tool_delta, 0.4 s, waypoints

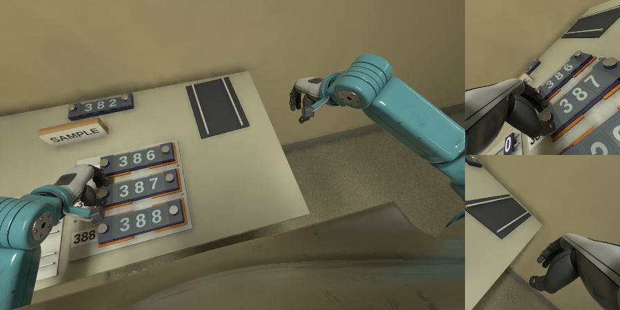R 181 459 379, 0 100 0, -26 1 97, 30, tips 15 24 124, 21 69 126, 4 69 125. L -321 506 168, 0 100 2, 26 2 -97, 30, tips 15 -24 125, 21 -69 126, 4 -70 125. Base. Camera 556, 0 88 47, 100 0 0

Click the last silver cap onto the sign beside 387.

R500500500500500500501t500501500i500500500m500501500 L497473495498499500501t500501500i500499500m500500500 B500500500
